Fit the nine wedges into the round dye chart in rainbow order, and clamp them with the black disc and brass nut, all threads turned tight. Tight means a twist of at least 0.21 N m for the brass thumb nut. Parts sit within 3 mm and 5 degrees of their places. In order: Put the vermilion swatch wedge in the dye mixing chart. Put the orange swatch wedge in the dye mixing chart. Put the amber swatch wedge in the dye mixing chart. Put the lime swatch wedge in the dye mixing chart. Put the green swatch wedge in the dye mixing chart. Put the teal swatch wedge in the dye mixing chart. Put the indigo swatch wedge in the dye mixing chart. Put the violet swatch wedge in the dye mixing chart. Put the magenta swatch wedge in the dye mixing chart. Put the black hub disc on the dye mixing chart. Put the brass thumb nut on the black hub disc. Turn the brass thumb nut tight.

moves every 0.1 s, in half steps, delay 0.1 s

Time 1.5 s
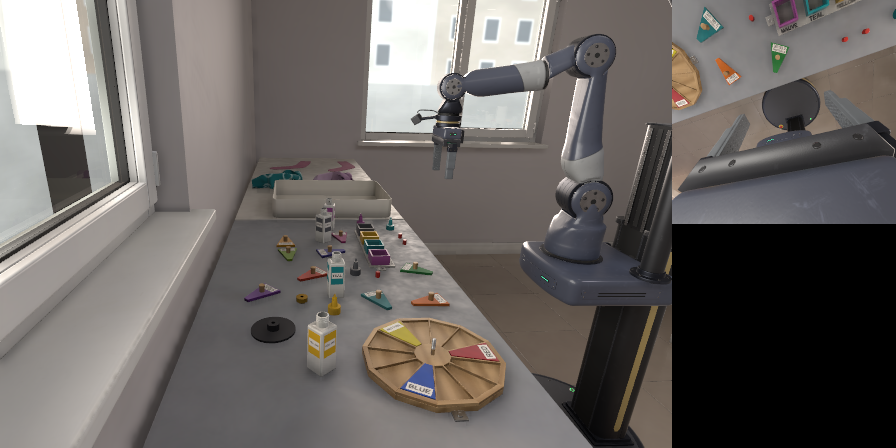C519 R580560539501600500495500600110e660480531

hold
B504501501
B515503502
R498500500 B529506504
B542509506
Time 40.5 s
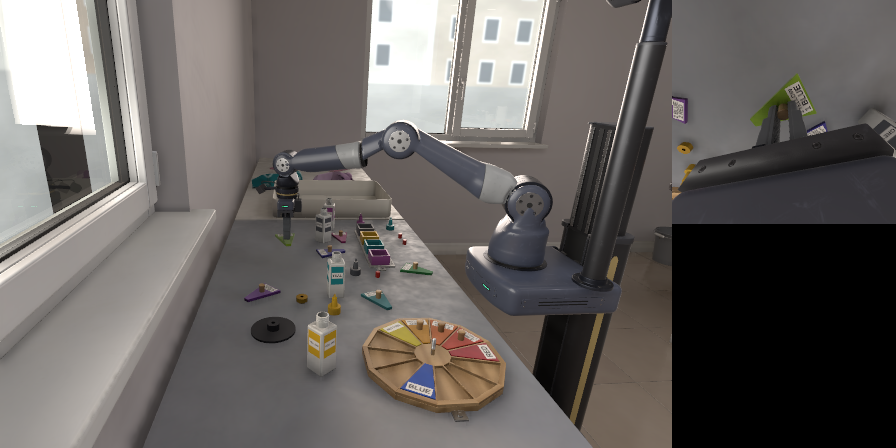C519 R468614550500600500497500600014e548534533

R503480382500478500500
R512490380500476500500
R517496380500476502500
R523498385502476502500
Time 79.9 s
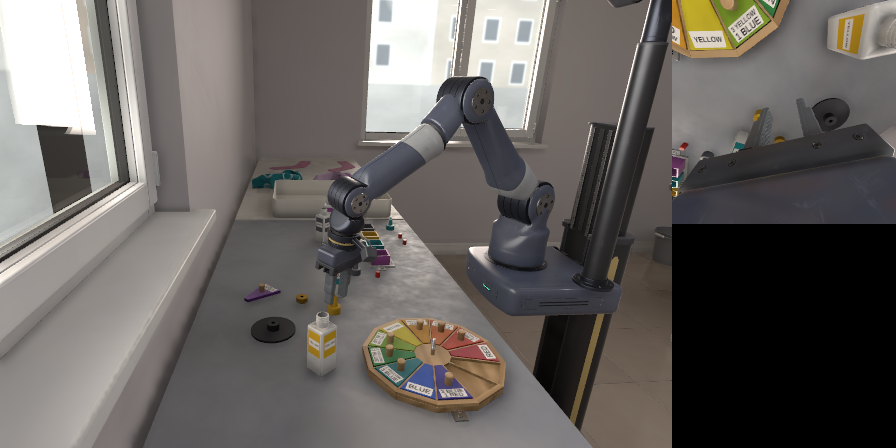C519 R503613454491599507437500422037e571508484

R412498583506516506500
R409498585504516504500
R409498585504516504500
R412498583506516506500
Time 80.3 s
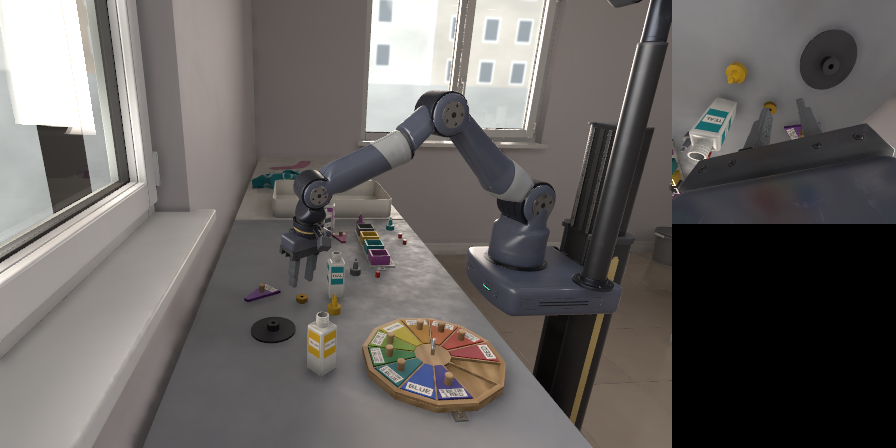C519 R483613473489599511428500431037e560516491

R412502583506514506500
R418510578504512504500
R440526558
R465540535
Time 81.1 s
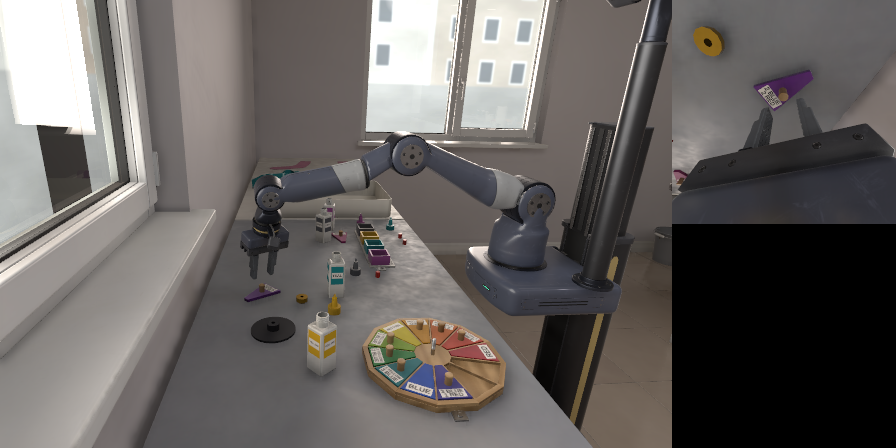C519 R458621495488598516421500439037e545539500

R502500500
hold
R502498500500502500500
hold
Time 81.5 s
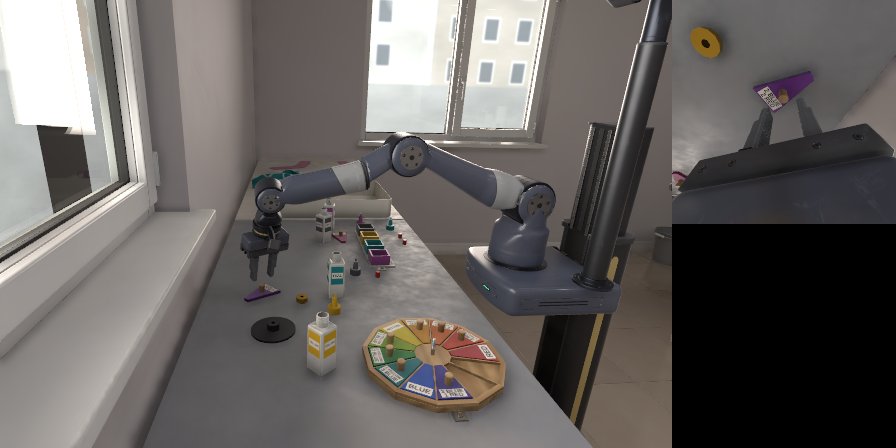C519 R458622495488598516420500440037e545540500

R502498502
R502498502
hold
hold
R504498500
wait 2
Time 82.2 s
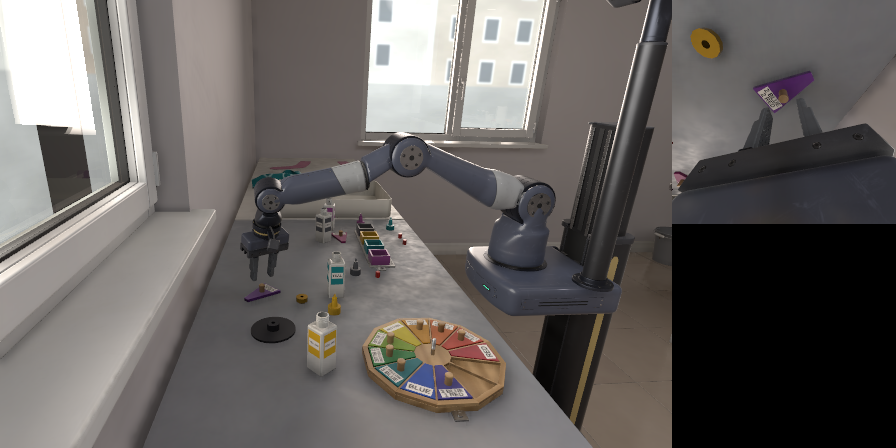C519 R458622495488598517420500440037e545540500

hold
R502516500
R502534500
R502542502
R502536502
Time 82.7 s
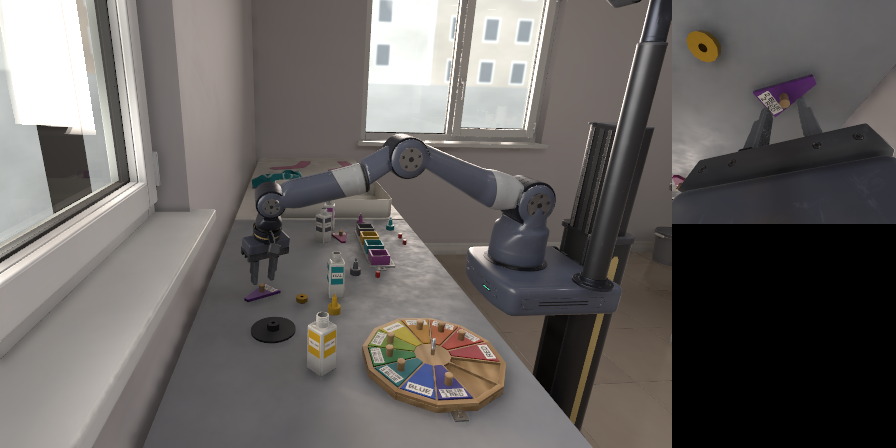C519 R459626495488598517420500440037e545541500

R502524502
R502514500
R502508500
hold
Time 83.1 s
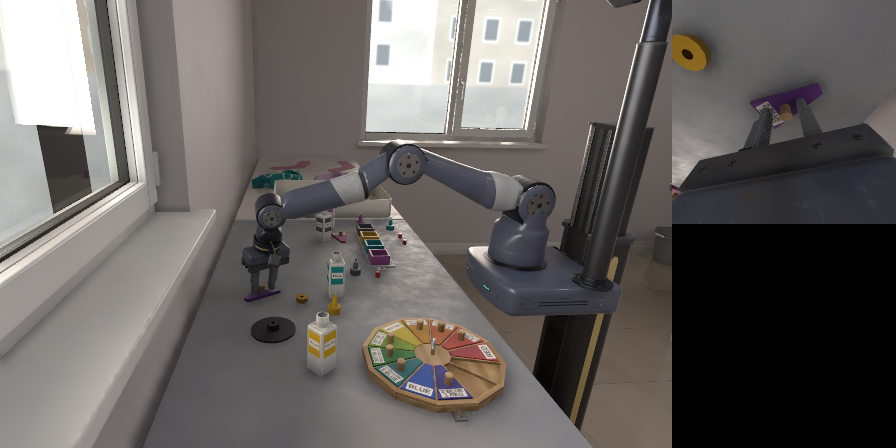C519 R459631495488598517420500440038e544544500

hold
R502504500500500502462
hold
hold
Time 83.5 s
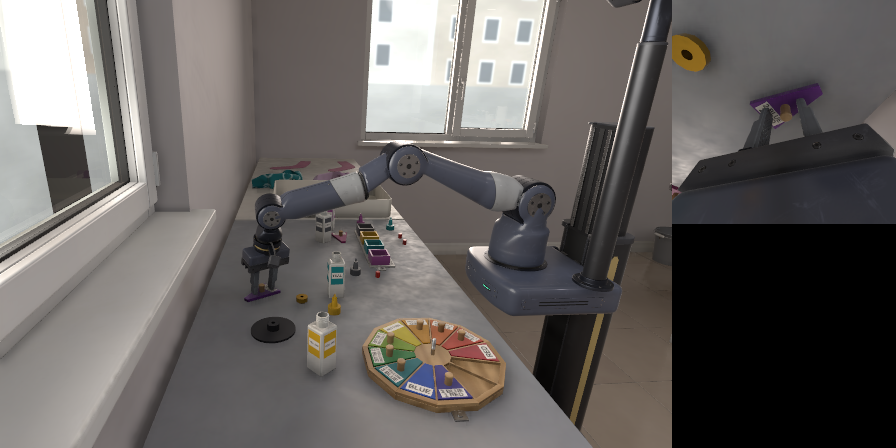C519 R459631495487598517420500440036e544544500

hold
R502504502
hold
hold
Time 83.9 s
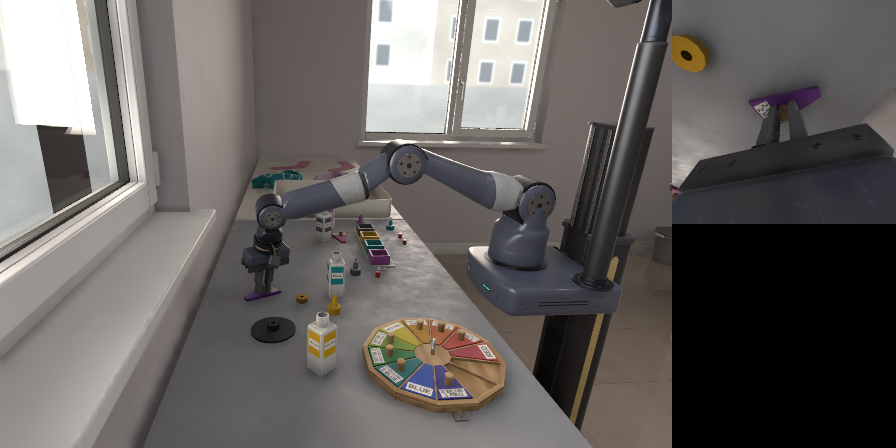C519 R458631495487598517420500440014e544544500

hold
R502482502
R506456498
R516428484500506500500
R533416465500512498500
R554428444500524498500
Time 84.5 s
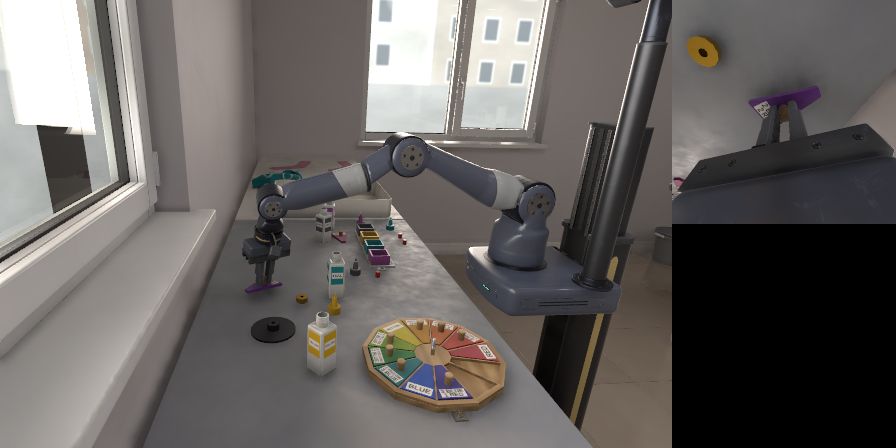C519 R460623493487598517419500442014e546538499

R572450428500536498500
R582470418500544498500
R584486418500548498500
R590494417500550498500
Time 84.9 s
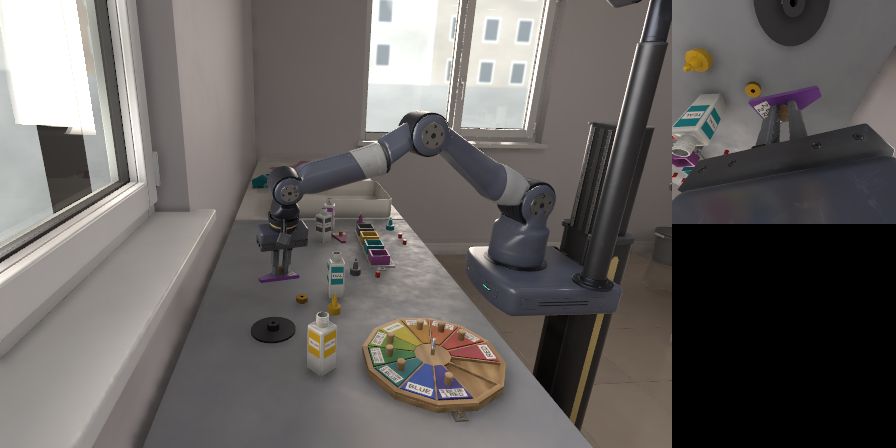C519 R474611478493598520407500463014e554525491

R592496419500550496500
R592498423500550496500
R594500425500550498500
R596500423500550498500
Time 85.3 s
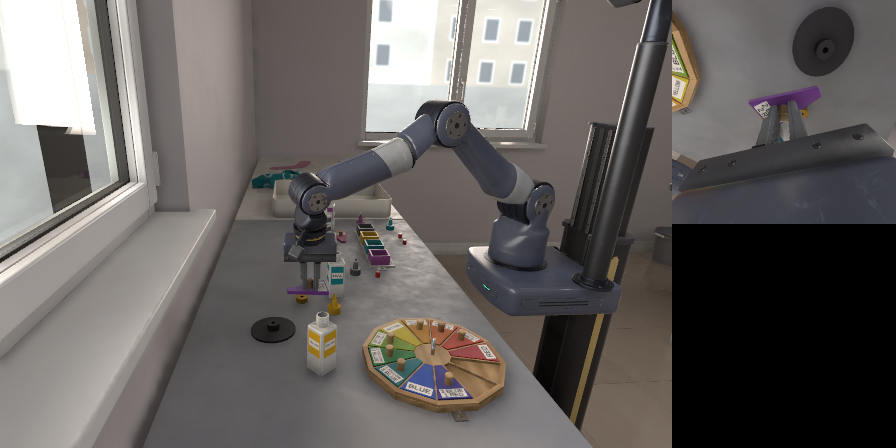C519 R494611460502598522400502501014e562519482

R598498425498550496500
R600498429498550496500
R602498431498550498500
R604498429498550498500
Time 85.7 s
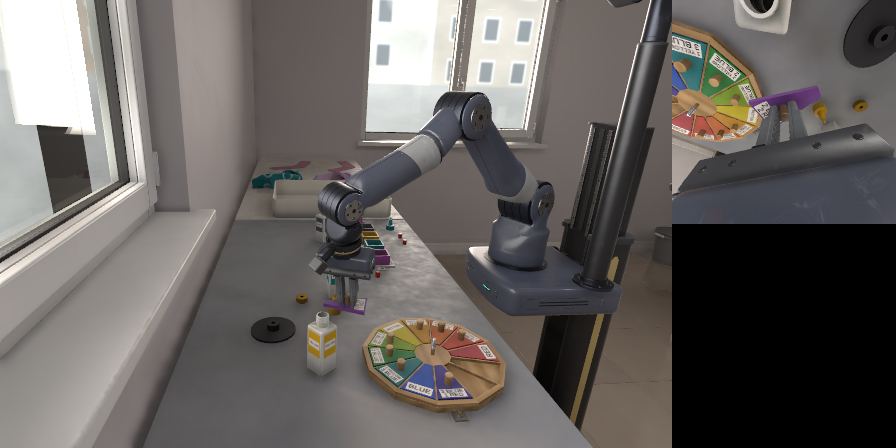C519 R515611443512597519407503537014e570514475

R602498433498550498500
R604498435498550498500
R606498437498550496500
R604500439498550496500
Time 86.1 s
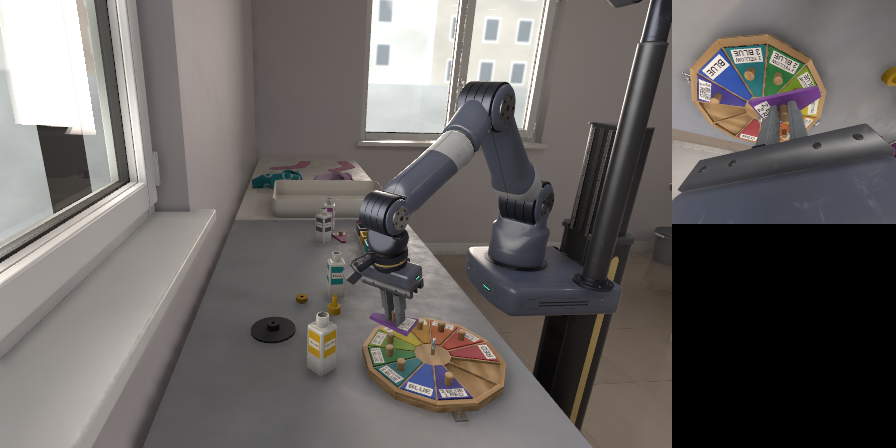C519 R538611428518597513428504569014e580509469

R604504443498546498500
R602518447498538498500
R589534455498528498500
R557548472498516500500
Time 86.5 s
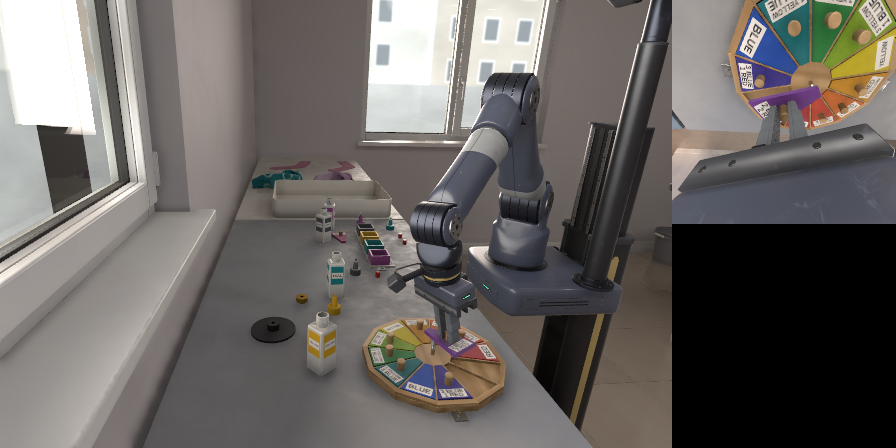C519 R561613415523597506456505589014e590505465

R526554489498506500500
R506542498
R500526502
R500512502
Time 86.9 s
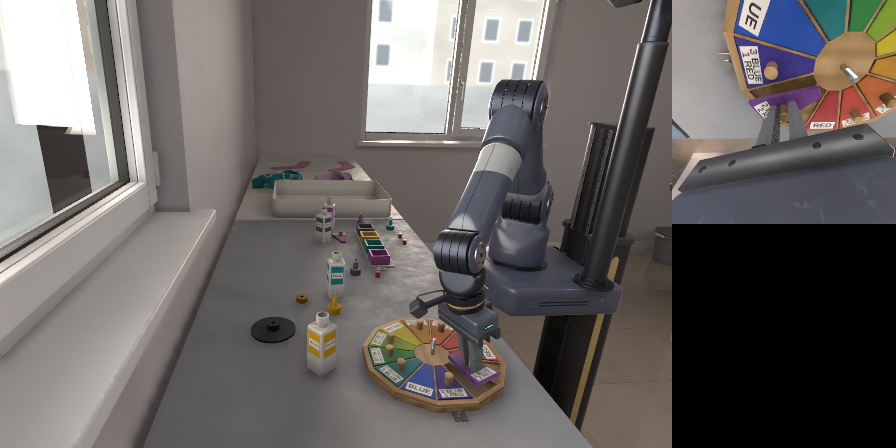C519 R569624411524597503462506592014e591509460

hold
R500500502
hold
hold
hold
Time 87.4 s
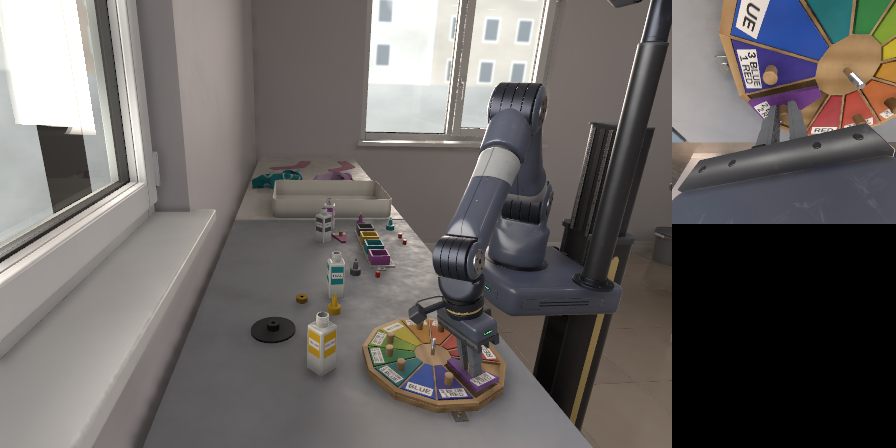C519 R569625411524597503462506592014e590510459

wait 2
R500500498500494500500
R498502494500488500500
R498504494502490500500
R500506498
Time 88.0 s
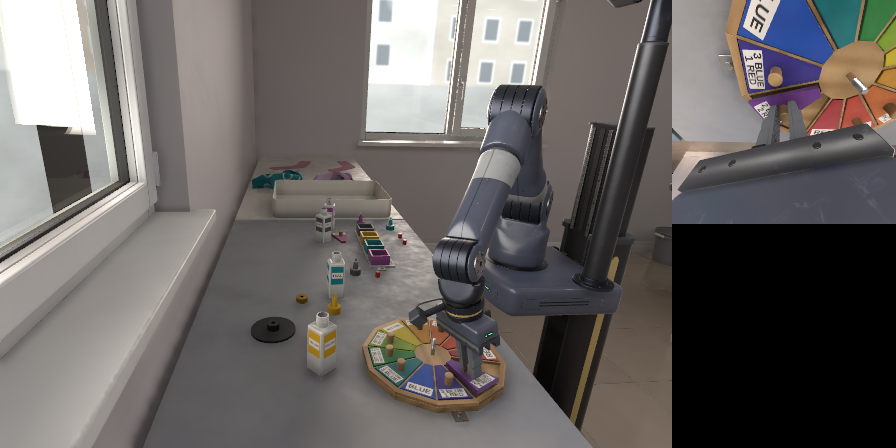C519 R569626410524597505457506590014e590511458

R500506504500498502500
R498504508502498504500
R498504504506500504500
R502506500508500506500
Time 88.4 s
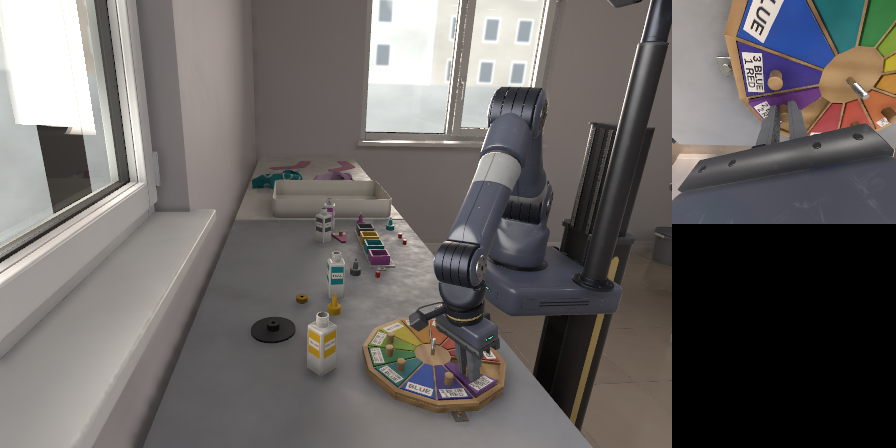C519 R568627410522597507456504590014e590512457

R502506500506500506500
hold
hold
R502500502500500500511
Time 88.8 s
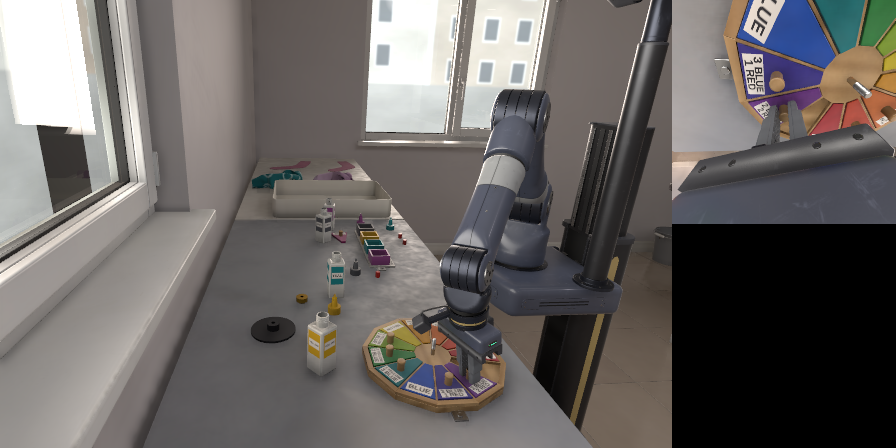C519 R569628410519598510456499590014e591513456

hold
hold
hold
R500498502500500500512
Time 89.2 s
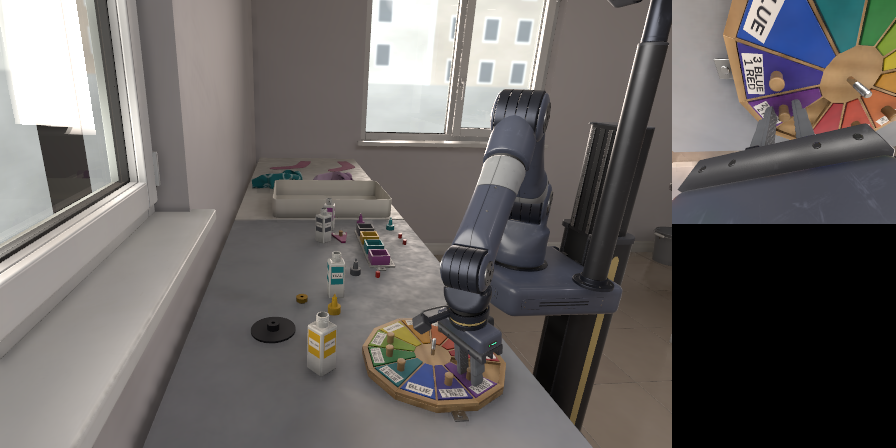C519 R569628410519598511456499590025e591513456

R500480502
R500458506
R497448536
R492454574
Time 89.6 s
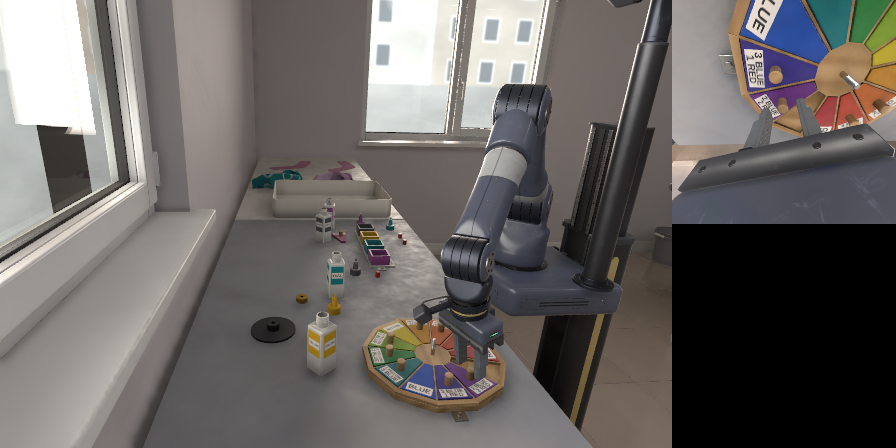C519 R568623411519598510456499590037e592510458

R485470602498500502500
R483488616498500504500
R482498622498502506500
R481500619498502508500
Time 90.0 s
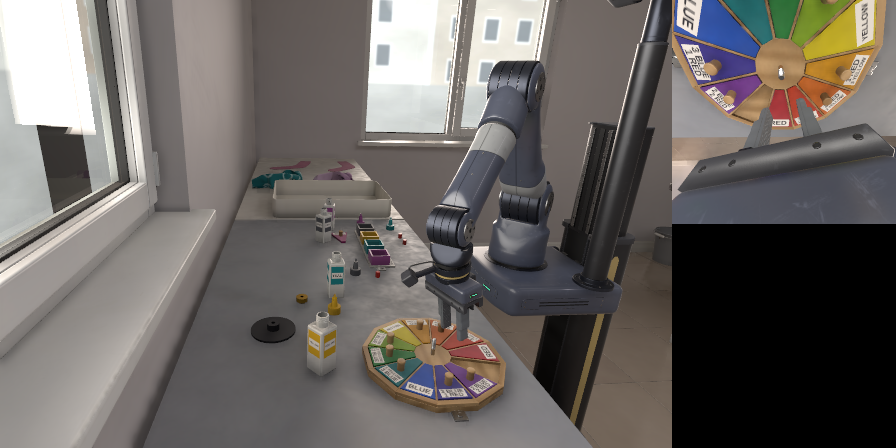C519 R565618433517598509456500590037e593499471

R478500621498500508500
R476498621498500508500
R475498619498502508500
R474500621498502508500
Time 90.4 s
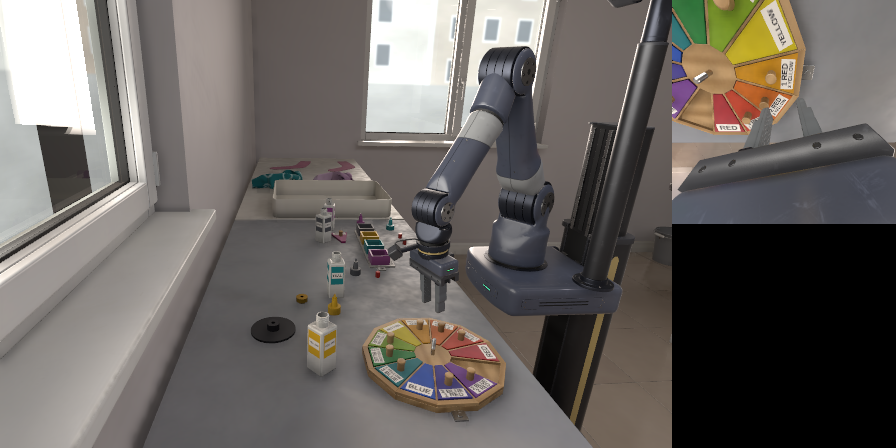C519 R560618460511599506457499590037e593492485

R472500621498500508500
R471498617498500508500
R471498619498502510500
R468500621498502510500
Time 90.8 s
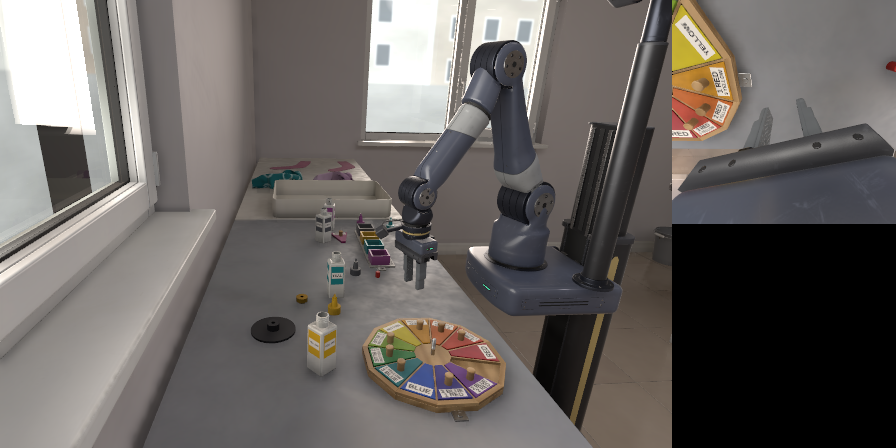C519 R554618485506600503458500591037e593488499

R467500619498500508500
R467500617498500508500
R467500617498502508500
R465498617498502508500
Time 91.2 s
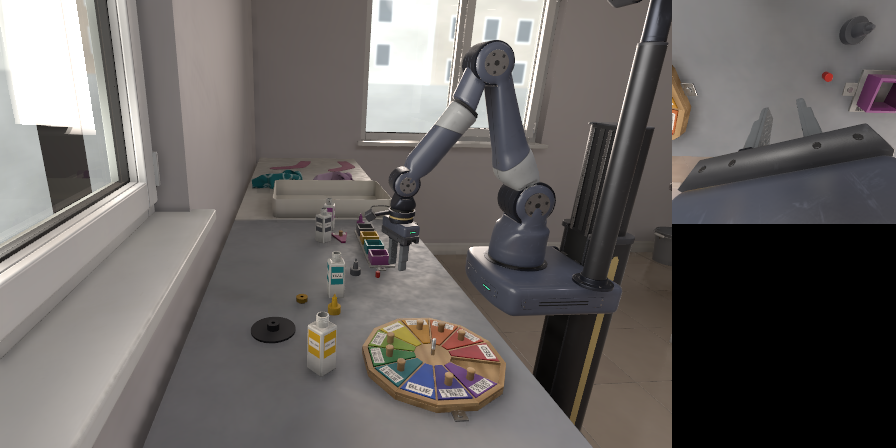C519 R547618511500600500458500591037e592487512

R461498619498500508500
R461500617498500508500
R461500617498502508500
R459498617498502508500
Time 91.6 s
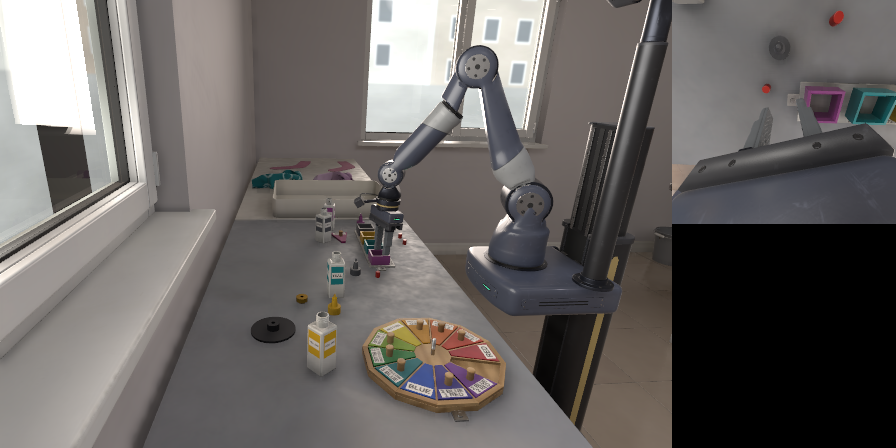C519 R539618537494600497459501591037e589489525

R457498617500502510500
R457500615500500508500
R455500617498500508500
R457500613498502508500
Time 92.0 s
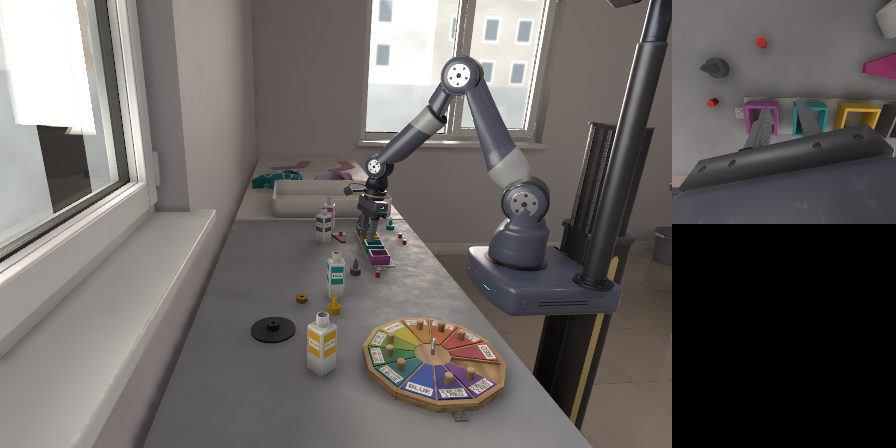C519 R529618562488599495460500591037e585494538

R457498613498502508500
R455498609498502508500
R455498609
R459500601500500504500
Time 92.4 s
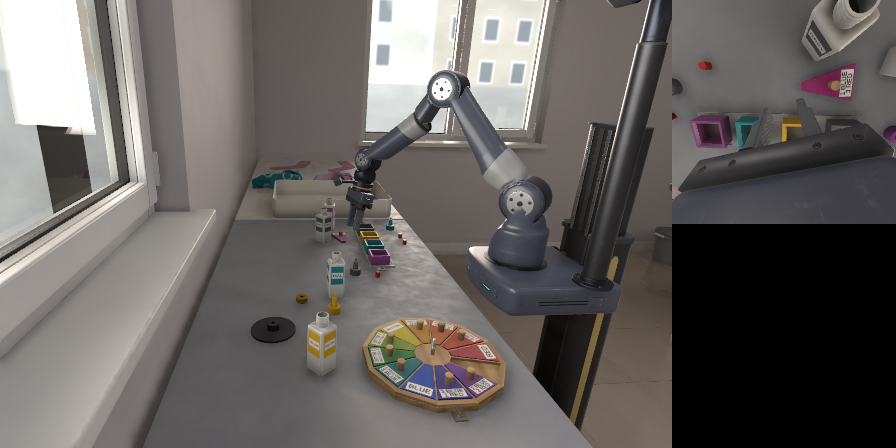C519 R519618587483598492461500592037e581502552

R466506585
R474514563
R485516532
R496516510
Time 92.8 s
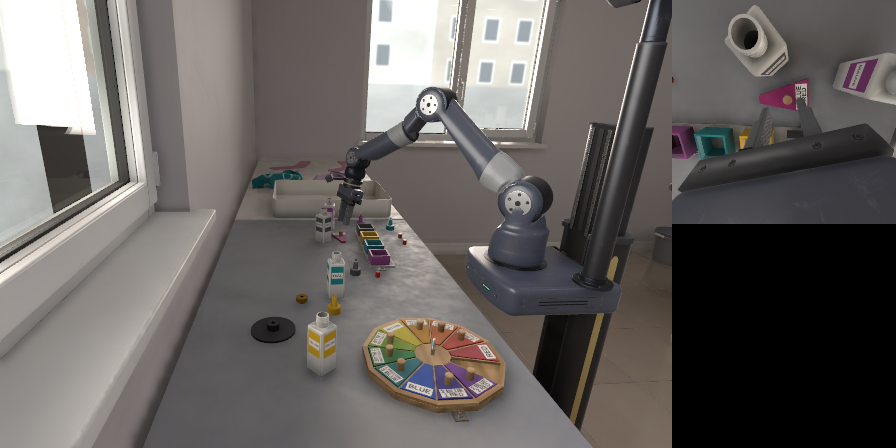C519 R512620604482598492461500592037e576513562

R500510498
hold
R500500498
hold
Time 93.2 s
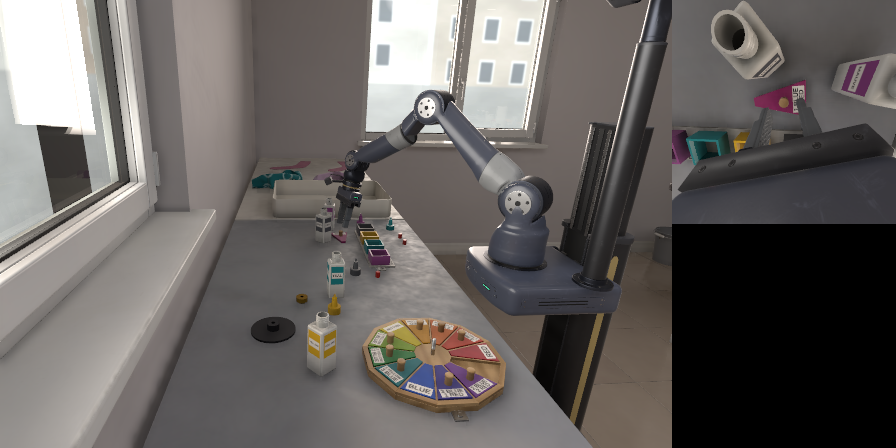C519 R512622604481598492461500592037e575515564

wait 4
R502498498
hold
hold
R498516496
R494534496
R496538496
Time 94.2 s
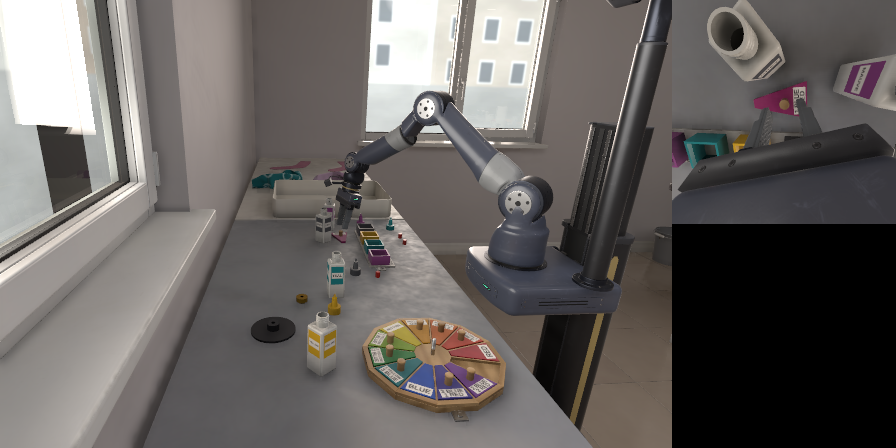C519 R512624603481598492461500592037e575516564

R498534498
R502524500
R502514500
R502506500500500502500
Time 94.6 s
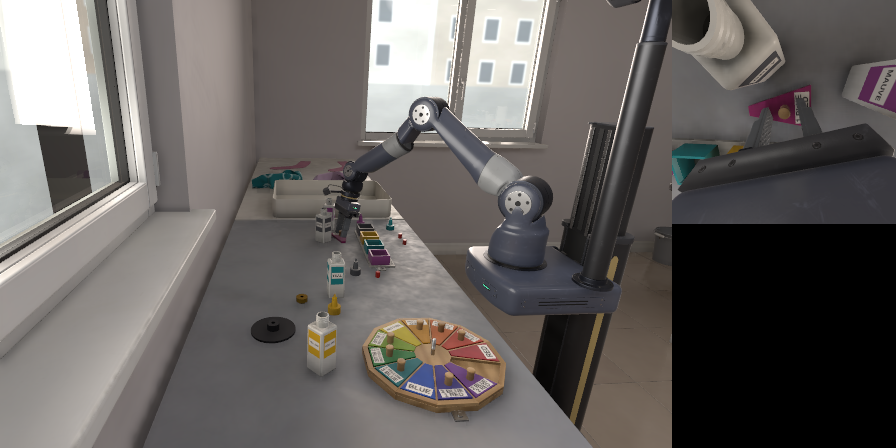C519 R511631603481598492461500592037e572520565

hold
hold
R502502498500500500463
hold
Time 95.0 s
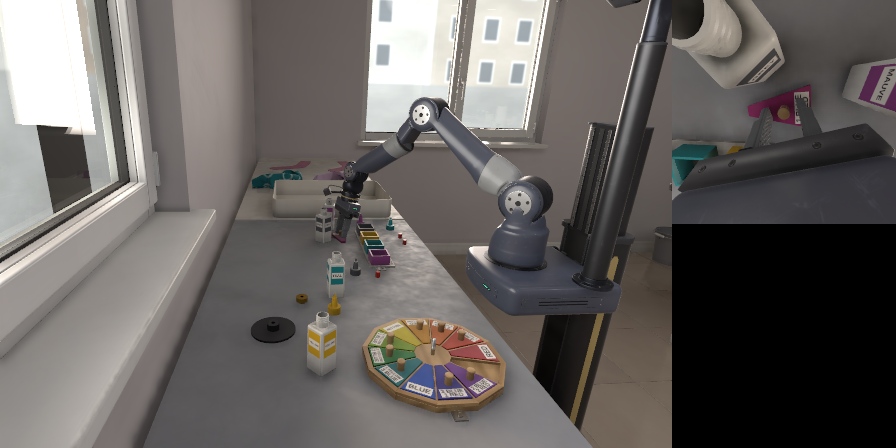C519 R511631603481598492461500592037e572520566

hold
hold
hold
hold
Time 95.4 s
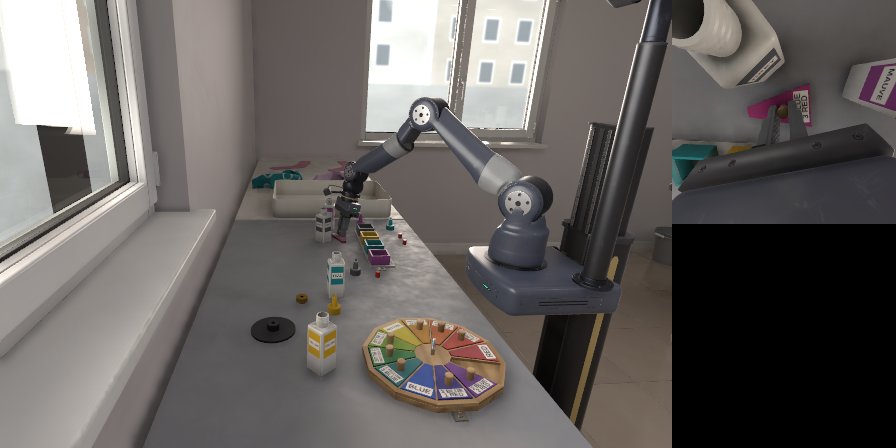C519 R511631603481598492461500592015e572520566

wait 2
R502478498
R504452494500502500500
R511424478500504500500
R523412455500508500500
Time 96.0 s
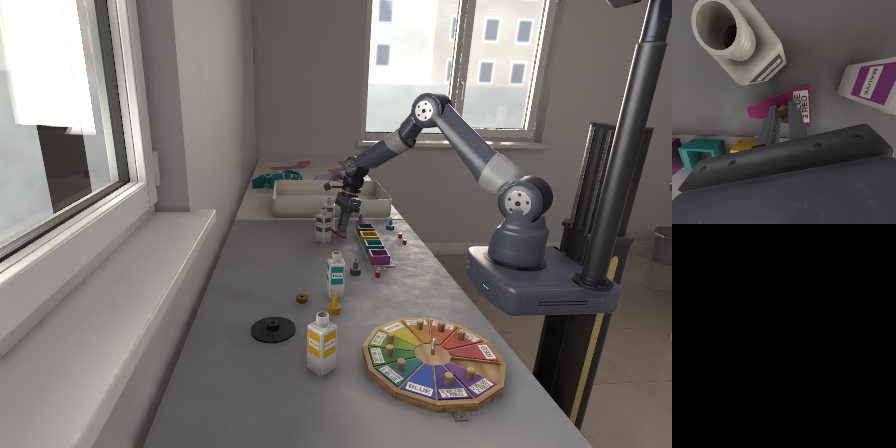C519 R511625602480598492462500592014e574517564

R538422427500518500500
R549448405500526500500
R551472395500534500500
R551486391500540500500
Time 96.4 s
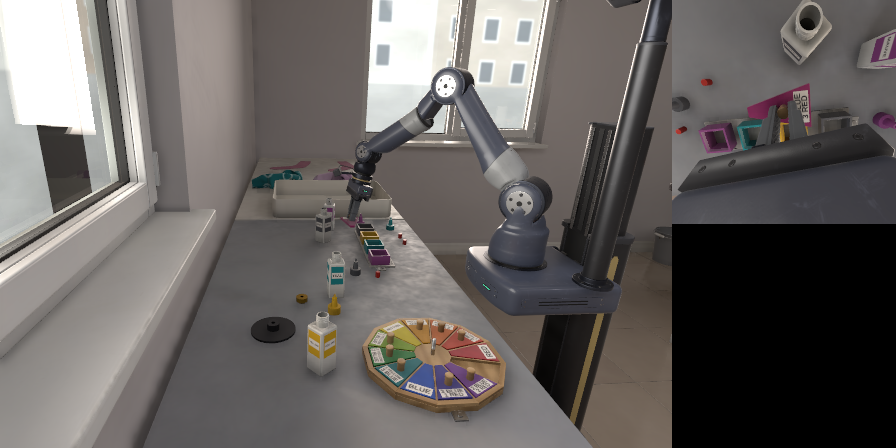C519 R520610585479598496477499597014e583500551

R553494390500542498500
R553498388500542500500
R551500389500542500500
R549500387500544500500
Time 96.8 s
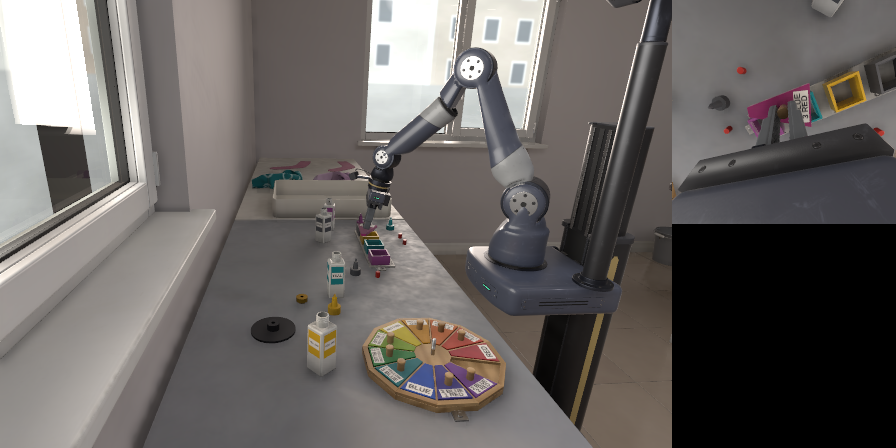C519 R532610561479598504509498600014e592489536

R547500387498544500500
R545500389498542500500
R545500391498542498500
R543500391498544498500
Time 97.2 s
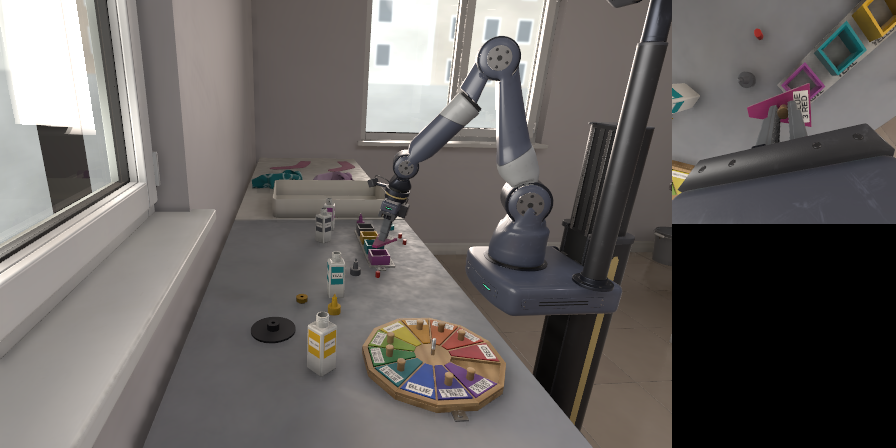C519 R542610536482598511540497592014e600484522

R543500387498544498500
R543500385498544498500
R541500385498544498500
R541500383498544498500
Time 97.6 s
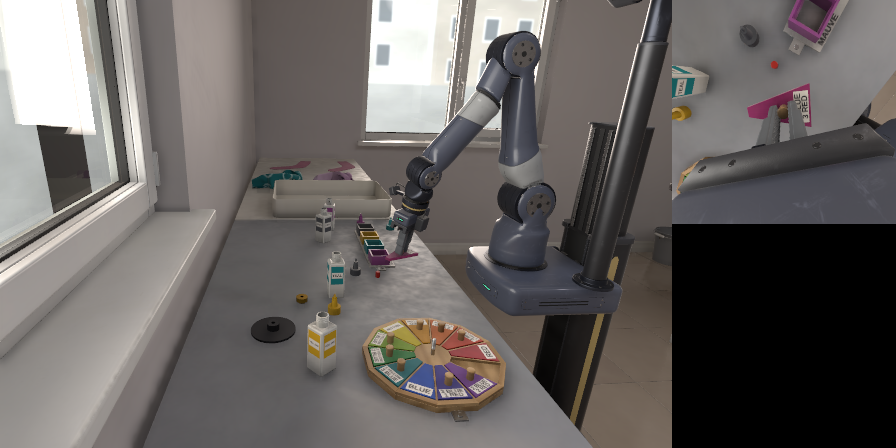C519 R552609512487598517568496574014e605482512

R539500381498544498500
R539500381498546498500
R538500379498546496500
R535500381498544496500
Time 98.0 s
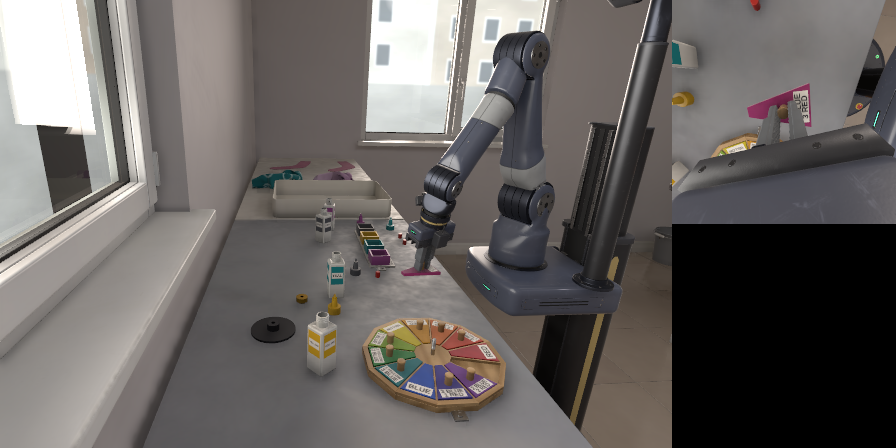C519 R561609486494598521588496547014e606483502

R534500379498544496500
R536500377498546496500
R534500377498546498500
R532500377498544498500
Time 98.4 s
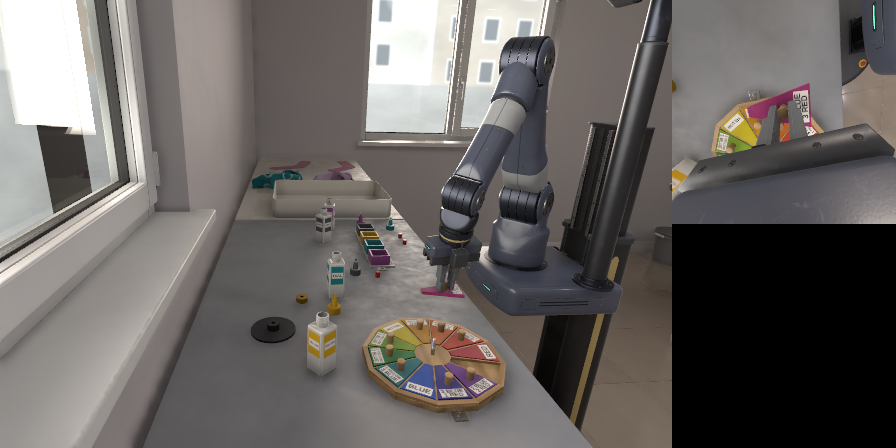C519 R569609459502598521599494515014e604486489

R530500377498540496500
R528504379498536496500
R523518381498530498500
R521534393498520498500
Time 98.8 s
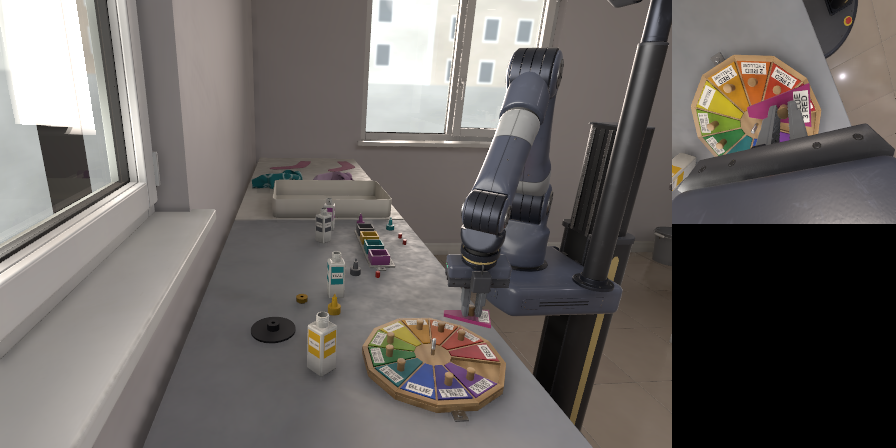C519 R575610432509598520599494487014e603493474

R514548430496512498500
R505556466
R500544490498502500500
R500526498
